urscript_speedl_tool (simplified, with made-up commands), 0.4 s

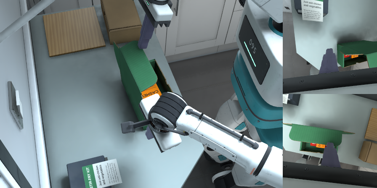R 6 779 761, -23 97 -8, -35 0 94, 0. L 27 849 485, -12 94 32, -43 -34 84, 0. Base. Camera 1931, 0 81 59, 100 0 0

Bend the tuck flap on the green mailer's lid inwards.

right: speedl(in_tool([-0.029, 0.002, 0.096, 0.01, 0.43, -0.01]), a=5)
right: rq_move(255)
left: speedl(in_tool([0.000, 0.000, 0.000, 0.00, 0.00, 0.00]), a=5)
left: rq_move(255)
set_base([0.000, 0.000, 0.000])
